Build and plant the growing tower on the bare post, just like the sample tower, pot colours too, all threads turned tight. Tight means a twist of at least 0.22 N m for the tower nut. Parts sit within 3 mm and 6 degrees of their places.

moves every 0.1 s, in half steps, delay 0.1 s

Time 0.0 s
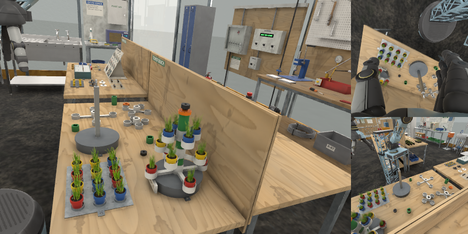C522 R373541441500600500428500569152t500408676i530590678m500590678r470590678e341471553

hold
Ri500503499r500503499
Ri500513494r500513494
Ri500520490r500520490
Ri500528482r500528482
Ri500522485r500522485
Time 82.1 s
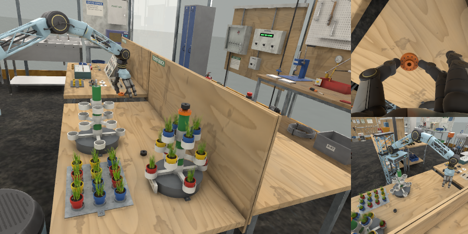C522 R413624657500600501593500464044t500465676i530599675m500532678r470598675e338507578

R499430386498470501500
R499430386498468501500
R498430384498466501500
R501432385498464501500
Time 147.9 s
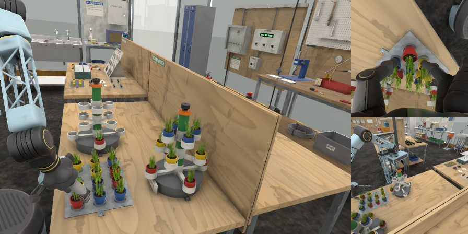C522 R428645410519590540410500543059t500457676i530625657m500540678r470625657e362506451

R499514503t500502500m500498500
R501522502t500505500m500496500
R501522502t500503499i500498502m500495499r500499501
R500518500t500501500i500500501m500499500r500499500
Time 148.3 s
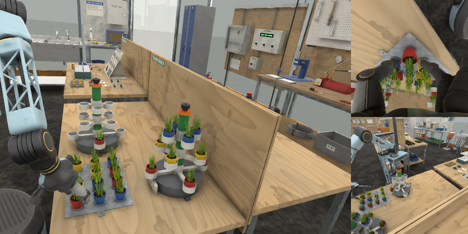C522 R428649410519590540410500543055t500459676i530625657m500538678r470625657e363508450

R500510500t500503500m500497500
R500504500t500506500m500495500r500501499
R500502500t500510500m500495500
Rt500505500m500495500
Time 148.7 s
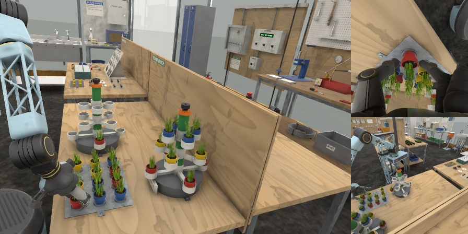C522 R428651410519590540410500543049t500462676i530624658m500535678r470620661e363509449

Rt500505500m500496500
Rt500501500m500499500
Rt500503499i500499500m500495499r500500499
R500496500t500504499i500495504m500493498r500496504
R498476501t500505499i500493506m500492498r500493506
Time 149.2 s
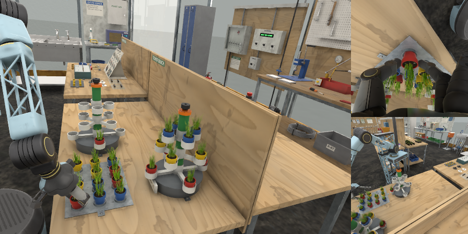C522 R428651410519590540410500543041t500467676i530623659m500532678r470622659e363509449

R497452499i500494504r500494505
R498424501i500496503r500494504
R501410506500496500500r500495503
R513408525500486500500i500494504r500497502
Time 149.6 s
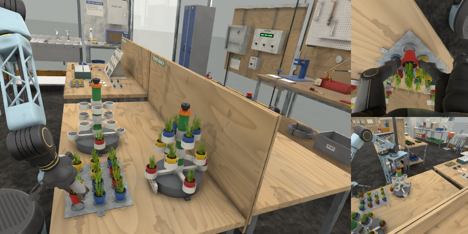C522 R428642410519590539410500543040t500468676i530613666m500531678r470614666e361504452

R522418547500474500500i500496503r500494504
R533434575501458502500r500492505
R535446592501446502500i500498501r500494503
R534462604501438502500i500501499r500496502
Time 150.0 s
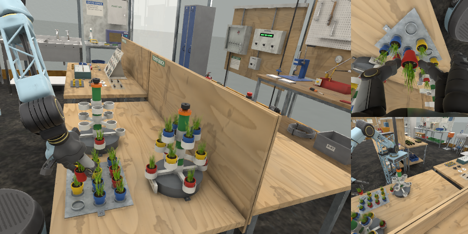C522 R432624419512590542404501526040t500468676i530610669m500531678r470608670e358496460

R533472607500434500500r500497502
R534482609500430500500i500499500r500496502
R532488609500430500500
R531494610501430502500i500496502
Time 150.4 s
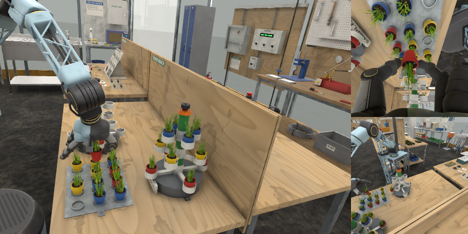C522 R440617445488590541404500472040t500468676i530608670m500531678r470602673e364498472

R531496610501428502500i500495503
R529500611502428499500e529526550
R527502612502428499500i500495503e526526554
R523502610500430500500e526526563
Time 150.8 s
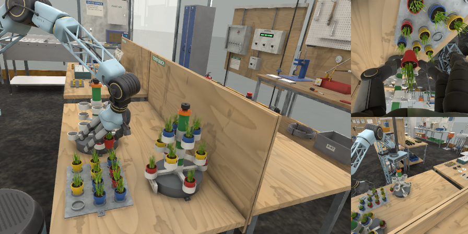C522 R445617465470590532427500432040t500468676i530604672m500531678r470600674e369502481

R523502614500430500500e525524570
R522506615500430500500
R519506614500432500500
R514510617500434500500
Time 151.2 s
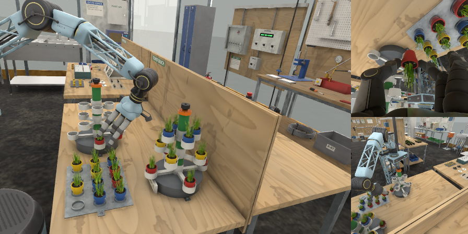C522 R450617488458590513471500404040t500468676i530601674m500531678r470600674e374507496

R510510619500436500500
R499512620500440500500
R490516620500446500500
R472522614499456498500
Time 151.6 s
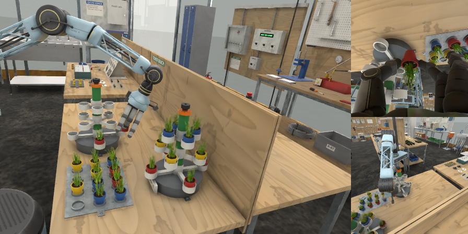C522 R452620513457590492518500402040t500468676i530601674m500531678r470600674e376511513

R456526602499468498500e478480557
R450530578500482500500
R455532553
R470530529
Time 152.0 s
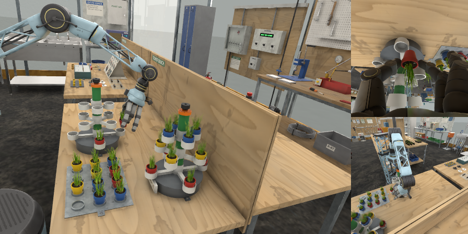C522 R443626535460590481543500410040t500468676i530601674m500531678r470600674e371508527

R486524512
R496516502
R500508500
hold
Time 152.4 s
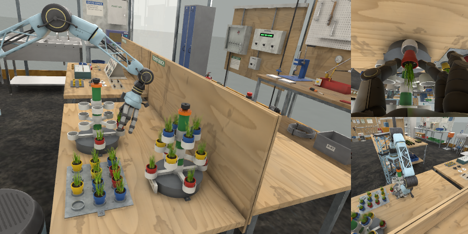C522 R440631538460590481543500409040t500468676i530601674m500531678r470600674e371509528

hold
hold
R498506501
R499512503
R499522503
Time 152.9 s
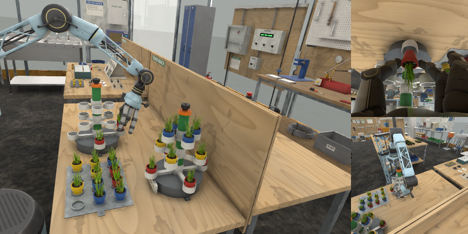C522 R440631538460590481542500409040t500468676i530601674m500531678r470600674e371509528

R500528500
R499528498
R500522500t500504499m500495499
R500512500t500501500m500498500
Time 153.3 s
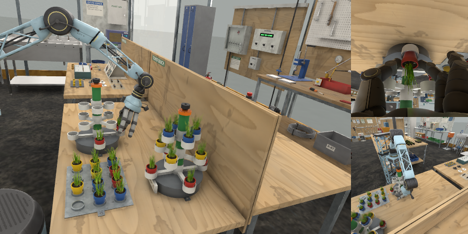C522 R440637538460590481542500409040t500468676i530601674m500531678r470600674e373512528

R500504500t500499500m500501500
hold
Rt500499500m500501500
Rt500499500m500501500
Rt500496500m500503500
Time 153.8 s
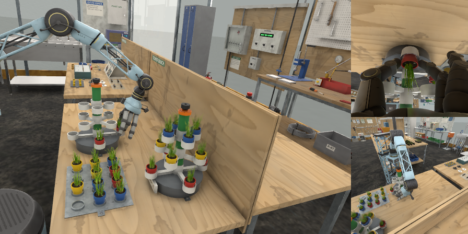C522 R440638538460590481542500409043t500466676i530601674m500533678r470600674e373513529

Rt500492500i500508495m500507500r500508496
Rt500491500i500515490m500507500r500515491
Ri500516489r500518489
Ri500515489r500514489
R503494501i500511492r500510492
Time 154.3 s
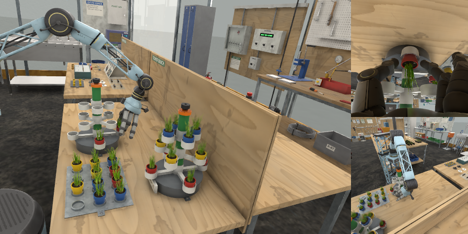C522 R440638538460590481542500409058t500458676i530615665m500540678r470616665e373513529

R512474505i500507494r500507494
R523448509i500504497
R534424509502498499500
R539414502501494497500
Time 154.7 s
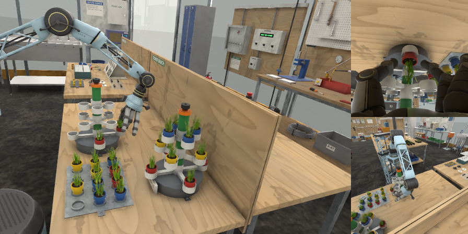C522 R442633539460590481542500409059t500457676i530623658m500540678r470623658e373512529

R535418481501486497500
R528432458501476497500e492476475
R521450428503466496500
R514468405504456495500
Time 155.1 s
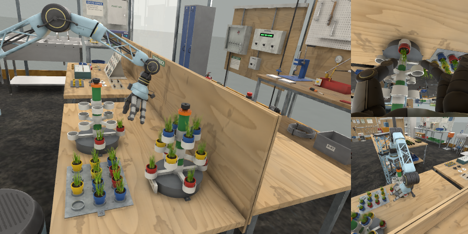C522 R450616535464591478551500414059t500457676i530624657m500540678r470624657e371508526

R506484391504448495500
R502498384503444494500
R499512381505442493500
R494520381506444495500
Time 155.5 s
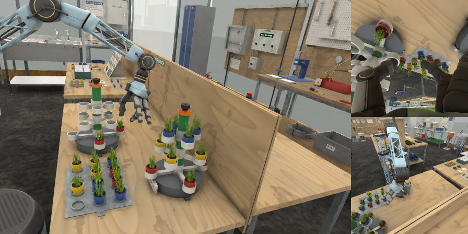C522 R452612513477593471579500438059t500457676i530624657m500540678r470624657e366497516

R492528380507446496500
R491536383507448496500e478470423
R491544383507452496500
R491552387507456496500
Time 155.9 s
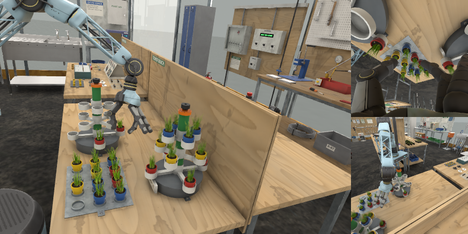C522 R451618488491595469597500475059t500457676i530624657m500540678r470624657e360489502

R494568397506466499500
R496580414504476500500
R499582437
R500572462499496498500
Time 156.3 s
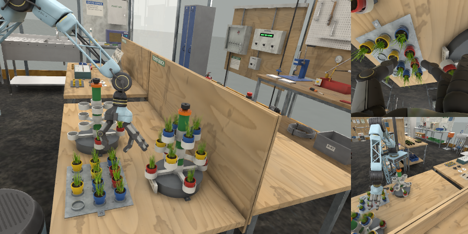C522 R450632466500596473600501501059t500457676i530624657m500540678r470624657e362491488

R500554482
R499536494
R499516498
hold
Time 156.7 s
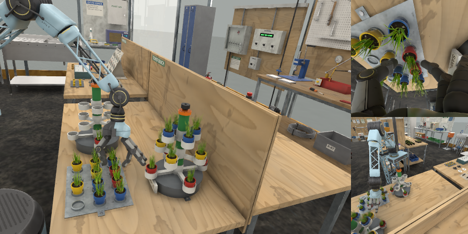C522 R450644461500596473600500503059t500457676i530624657m500540678r470624657e366497485

hold
R498508501
R499516503t500502500m500498500
R499522503t500505500m500495500e508514494
